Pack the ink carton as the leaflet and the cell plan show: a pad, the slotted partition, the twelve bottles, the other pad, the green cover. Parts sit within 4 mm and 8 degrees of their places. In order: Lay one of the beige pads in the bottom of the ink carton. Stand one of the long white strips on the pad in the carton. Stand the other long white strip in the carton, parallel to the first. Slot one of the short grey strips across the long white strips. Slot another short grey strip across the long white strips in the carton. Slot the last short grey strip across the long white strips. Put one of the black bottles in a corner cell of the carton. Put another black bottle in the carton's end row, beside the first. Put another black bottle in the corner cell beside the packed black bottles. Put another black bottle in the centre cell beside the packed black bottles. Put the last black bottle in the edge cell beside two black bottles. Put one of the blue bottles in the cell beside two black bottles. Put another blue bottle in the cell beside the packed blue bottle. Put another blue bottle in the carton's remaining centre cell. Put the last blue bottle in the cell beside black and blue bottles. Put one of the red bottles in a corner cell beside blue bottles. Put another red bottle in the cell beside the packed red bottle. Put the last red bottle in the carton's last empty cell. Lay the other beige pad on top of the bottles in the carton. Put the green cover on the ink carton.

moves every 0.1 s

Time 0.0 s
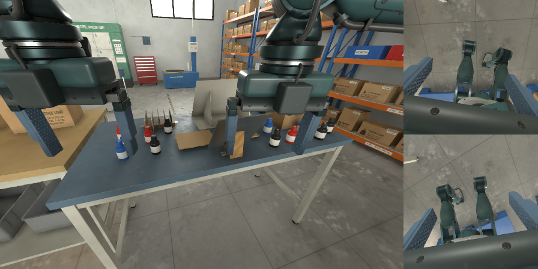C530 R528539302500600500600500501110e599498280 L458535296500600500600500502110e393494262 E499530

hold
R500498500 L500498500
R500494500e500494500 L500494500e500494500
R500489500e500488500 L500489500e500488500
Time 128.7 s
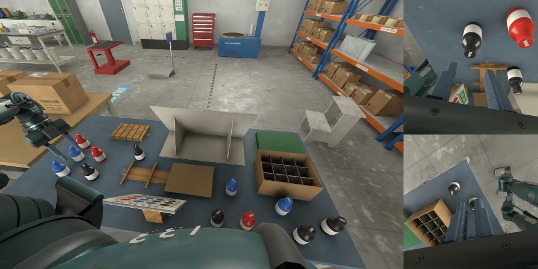C543 R611568264500600500461500408012e631533194 L379611340540590482542500591042e377544280 E523543

hold
hold
hold
hold
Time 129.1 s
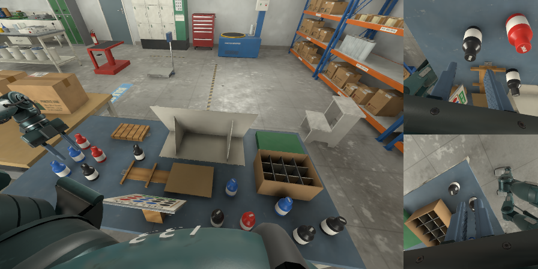C543 R611568264500600500461500408012e631533194 L376611340540590482540500592042e377544281 E523543

hold
L501500501
hold
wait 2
L506511497
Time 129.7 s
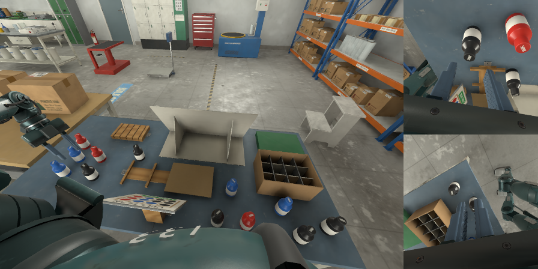C543 R611568264500600500461500408012e631533194 L376611341540590482540500592042e377544281 E523543

L512522494
L513527492
L512526494
L509524496
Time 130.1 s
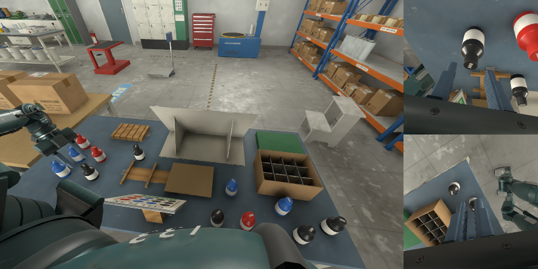C543 R611568264500600500461500408012e631533194 L381621338540590482540500592042e377544281 E523543

L506520497
L502512498
hold
hold
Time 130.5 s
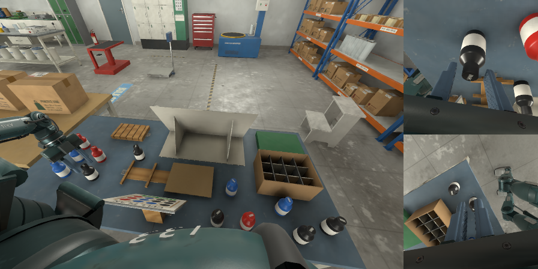C543 R611568264500600500461500408012e631533194 L383627337540590482540500592042e377543282 E523543

L500499501500500500475
hold
L500500500
hold
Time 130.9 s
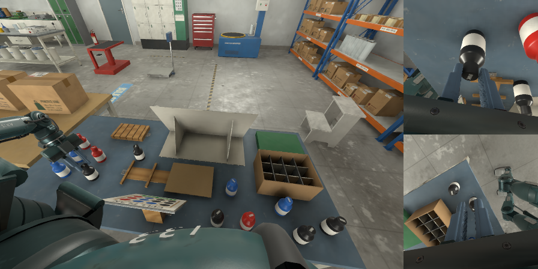C543 R611568264500600500461500408012e631533194 L383627337540590482540500592023e377543282 E523543

hold
hold
L500500500500500500493
L500500500500500500504
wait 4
L500491500
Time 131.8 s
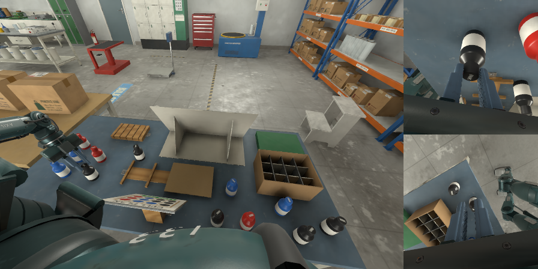C543 R611568264500600500461500408012e631533194 L383626337540590482540500592023e377543282 E523543

L500480500
L500471500
L500467500
L500472500
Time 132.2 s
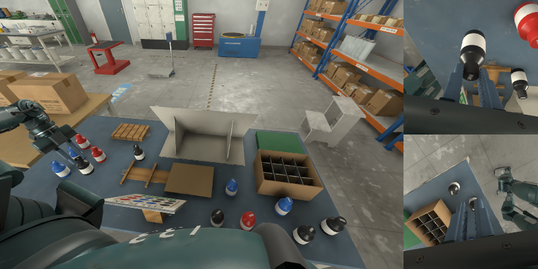C543 R611568264500600500461500408012e631533194 L383614337540590482540500592023e376544277 E523543

L500480500
L501489500500500500500
hold
L500500500
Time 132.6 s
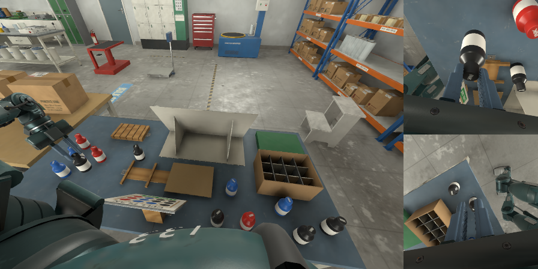C543 R611568264500600500461500408012e631533194 L383610337540590482540500592023e375544275 E523543

hold
hold
B505495500
B514487501
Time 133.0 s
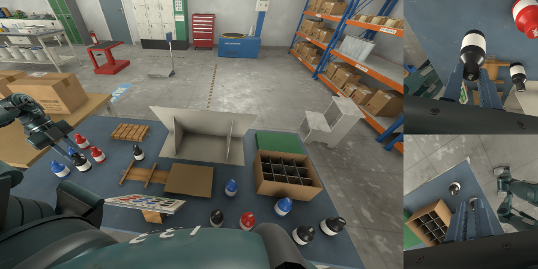C543 R611568264500600500461500408012e632533195 L383611337540590482540500592023e376544276 E523543

B521479501
B524476501
B521479500
B513487500
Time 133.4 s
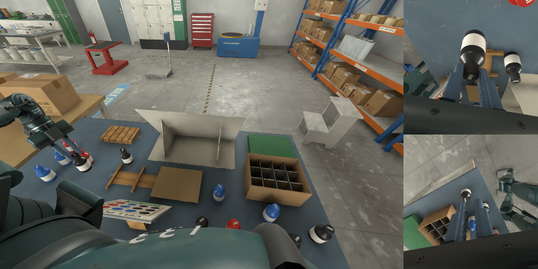C543 R611568264500600500461500408012e630533194 L383610337540590482540500592023e374544275 E523543

hold
hold
hold
hold
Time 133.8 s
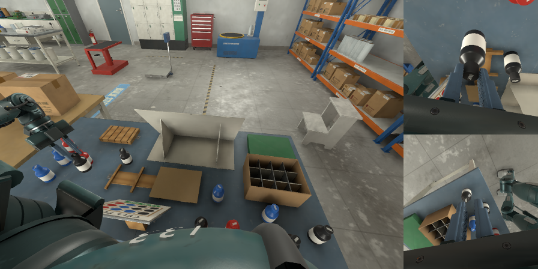C543 R611568264500600500461500408012e632533194 L383611337540590482540500592023e376544275 E523543

hold
hold
hold
L513494499
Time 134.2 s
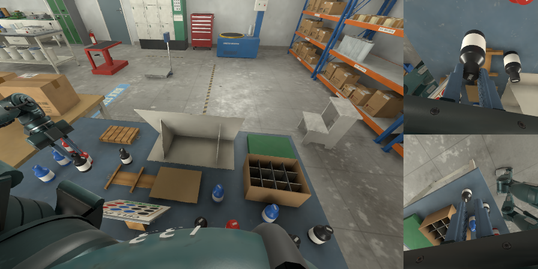C543 R611568264500600500461500408012e631533194 L383611337540590482540500592023e375544275 E523543

L528488497500499500500
L544482495500498500500
L554478494500498499500
L560475493500498499500e499504493
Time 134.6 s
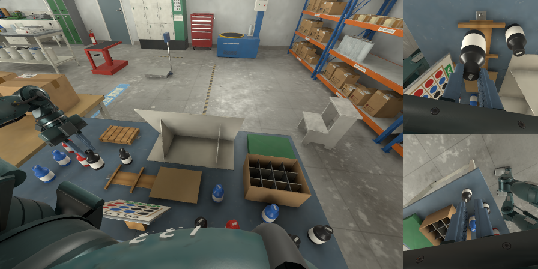C543 R611568264500600500461500408012e631533194 L400604336540590483538500592023e374544271 E523543

L561475492500498499500
L562476493500498499500
L563479493500498499500
L564481493500498499500
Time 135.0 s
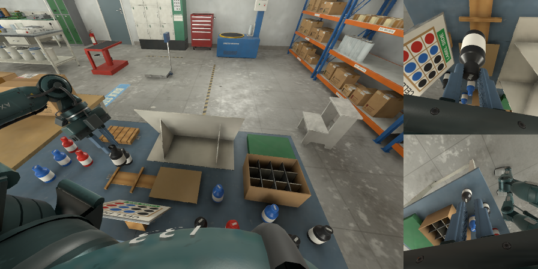C543 R611568264500600500461500408012e631533194 L426594333541590485535500594023e374544272 E523543

L565483493499498499500
L566486492499497499500
L566489492500497499500
L566491493500497499500
